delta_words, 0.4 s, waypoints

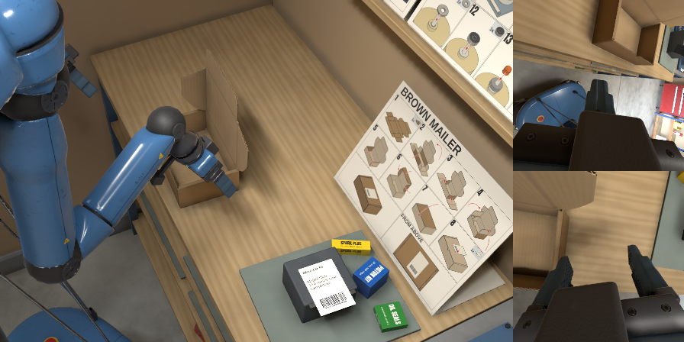R -78 1111 949, 40 90 15, 65 -16 -75, 77. L -401 1106 1233, 67 68 -29, 32 -62 -72, 0. Base. Camera 1255, 0 75 66, 100 -1 0

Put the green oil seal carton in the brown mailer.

R right 131 up 4 near 84 tipnear 8 cw 10 tipleft 1 open 1 L right 0 open 1 B500500500
